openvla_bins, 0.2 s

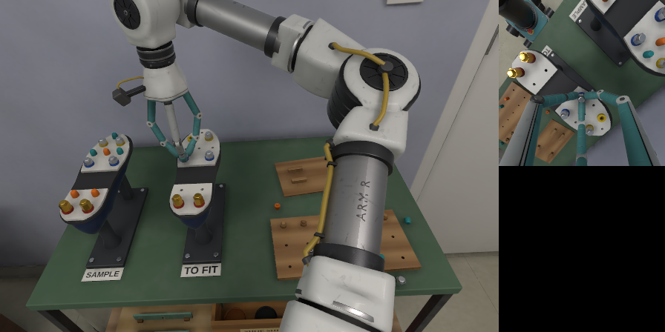R -142 -27 655, 6 74 67, -23 -64 73, 12, tips 0 -13 200, 10 6 199, -10 5 200. Base. Camera 590, -6 -74 -67

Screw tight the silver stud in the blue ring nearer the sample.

129 128 128 133 189 184 24 128 139 123 115 121 121 142 120 120 128 128 128
